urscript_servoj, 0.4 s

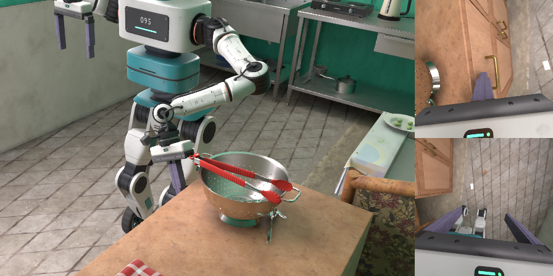R joints 116 36 -85 110 -63 101 -103, 367 -126 1117, 0 0 -100, 0 -100 0, 128. L joints 73 58 -96 99 51 -84 48, 491 430 815, 18 45 -87, 3 -89 -45, 0. Torso joints 366. Camera 1371 1025 1597, -76 -45 -47, -54 84 7
servoj([2.0244, 0.6292, -1.4808, 1.9134, -1.0971, 1.7698, -1.7921]) # right
rq_move(0) # right
servoj([1.2815, 1.0155, -1.6680, 1.7277, 0.8841, -1.4676, 0.8409]) # left
rq_move(255) # left
set_torso([0.366])

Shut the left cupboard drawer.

servoj([1.3248, 0.9196, -1.6766, 1.7722, 0.9107, -1.5763, 0.9428]) # left
rq_move(175) # left
